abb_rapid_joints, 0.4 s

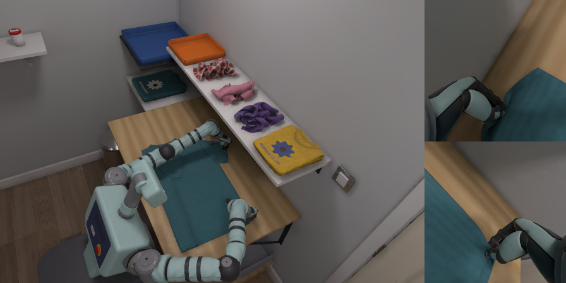R joints 122 67 -91 97 -132 76 -132, 694 -175 14, -1 0 -100, 100 -6 -1, 0, tips 12 28 105, 18 42 105, 2 40 106. L joints 102 38 -10 29 71 -87 2, 828 279 13, 0 0 -100, -93 37 0, 0, tips 12 -28 104, 18 -39 104, 3 -38 105. Torso joints 43. Base. Camera 88 -704 1330, 38 58 -72, 87 -48 7
T_ROB_R: MoveAbsJ [122.0,66.7,-90.6,97.2,-131.8,76.0,-132.1], vmax, fine, tool0;
T_ROB_R: g_MoveTo 0.0;
T_ROB_R: Set_thumb [11.7,28.4,104.8];
T_ROB_R: Set_index [18.1,41.7,105.0];
T_ROB_R: Set_middle [2.2,40.3,106.3];
T_ROB_L: MoveAbsJ [102.0,37.8,-10.2,29.4,71.0,-86.8,2.2], vmax, fine, tool0;
T_ROB_L: g_MoveTo 0.0;
T_ROB_L: Set_thumb [11.7,-28.0,104.3];
T_ROB_L: Set_index [17.6,-38.9,104.4];
T_ROB_L: Set_middle [3.2,-37.8,105.0];
Set_torso [43.1];
Set_base [0.0,0.0,0.0];

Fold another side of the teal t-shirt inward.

T_ROB_R: MoveAbsJ [122.5,66.9,-90.7,97.5,-131.7,76.4,-132.5], vmax, fine, tool0;
T_ROB_R: Set_thumb [17.0,60.1,89.0];
T_ROB_R: Set_index [15.4,23.6,95.1];
T_ROB_R: Set_middle [4.3,28.5,98.8];
T_ROB_L: MoveAbsJ [102.3,38.2,-10.1,30.6,70.9,-88.2,4.2], vmax, fine, tool0;
T_ROB_L: Set_thumb [16.8,-59.0,90.2];
T_ROB_L: Set_index [14.4,-19.9,93.4];
T_ROB_L: Set_middle [4.7,-29.3,99.1];
